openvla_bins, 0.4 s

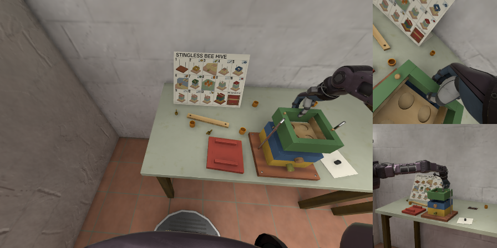R 454 -46 583, -2 81 59, 8 -59 81, 17, tips 12 25 104, 20 54 105, 5 54 105, -9 36 47, -18 35 43. Base. Camera 646, 0 -60 -80

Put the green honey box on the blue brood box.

128 135 138 128 128 128 4 128 128 128 128 128 128 128 128 128 128 128 128 128 128 128 128 128 128
